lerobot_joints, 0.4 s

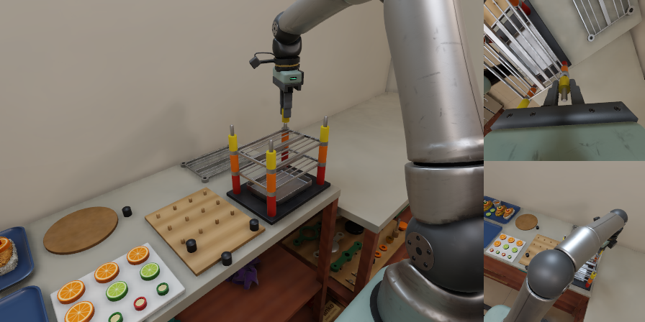R joints 31 24 10 86 -4 70 -80, 533 -213 199, 0 0 -100, 86 -50 0, 20. Torso joints 485. Base. Camera 0 391 471, 69 -55 -47, -65 -76 -5
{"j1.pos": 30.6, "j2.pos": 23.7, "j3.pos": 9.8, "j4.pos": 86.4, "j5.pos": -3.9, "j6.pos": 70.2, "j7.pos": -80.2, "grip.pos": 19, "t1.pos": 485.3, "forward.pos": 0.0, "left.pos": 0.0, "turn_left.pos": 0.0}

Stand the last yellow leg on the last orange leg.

{"j1.pos": 30.5, "j2.pos": 24.8, "j3.pos": 9.6, "j4.pos": 88.6, "j5.pos": -4.1, "j6.pos": 67.0, "j7.pos": -80.0, "grip.pos": 0, "t1.pos": 485.2, "forward.pos": 0.0, "left.pos": -0.1, "turn_left.pos": 0.0}
